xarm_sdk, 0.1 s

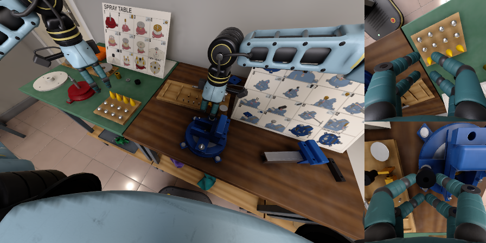R 431 -31 95, -1 -1 -100, -98 22 0, 25, tips 19 -19 131, 19 22 131, -19 6 128, -19 -9 128. L 399 350 181, 0 0 -100, 62 79 0, 16, tips 19 17 131, 19 -16 131, -19 -16 131, -19 16 131. Base. Camera 123 15 454, 55 10 -83, 19 -98 0
right.set_servo_cartesian([430.5, -30.7, 95.1, 179.9, -0.8, -102.6])
right.set_gripper_position(188)
right.move_thumb(18.6, -19.2, 130.9)
right.move_index(18.6, 21.7, 131.0)
right.move_middle(-18.6, 6.4, 127.8)
right.move_ring(-18.6, -8.6, 128.2)
left.set_servo_cartesian([399.4, 350.3, 181.1, -179.9, 0.1, 141.9])
left.set_gripper_position(122)
left.move_thumb(18.8, 16.6, 131.0)
left.move_index(18.6, -15.6, 130.7)
left.move_middle(-18.6, -16.0, 130.8)
left.move_ring(-18.6, 15.7, 130.9)
base.move(0.0, 0.0, 0.0)

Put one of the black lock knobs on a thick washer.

right.set_servo_cartesian([432.9, -31.5, 93.7, 180.3, -0.7, -112.1])
right.set_gripper_position(80)
right.move_thumb(18.6, -17.2, 129.9)
right.move_index(18.6, 17.7, 130.0)
right.move_middle(-18.6, 5.7, 127.7)
right.move_ring(-18.6, -7.9, 128.1)
left.set_servo_cartesian([399.3, 350.2, 181.2, -179.9, 0.1, 141.9])
left.move_thumb(19.3, 15.8, 131.1)
left.move_index(18.6, -16.0, 130.8)
left.move_middle(-18.6, -16.3, 130.9)
left.move_ring(-18.6, 16.1, 131.0)
base.move(-0.1, 0.0, 0.0)
